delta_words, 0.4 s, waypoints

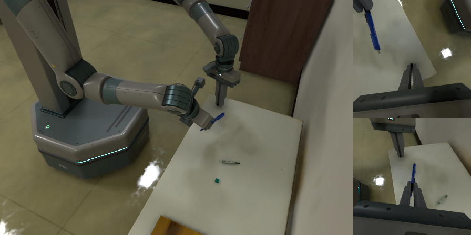R 122 677 640, 43 81 41, 69 0 -73, 10. L 196 727 812, 4 100 -5, -69 6 72, 7. Camera 748, 1 71 70, 100 -2 0

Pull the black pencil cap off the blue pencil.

R right 0 close 10 L left 3 down 10 away 7 tipaway 2 tipleft 2 close 7
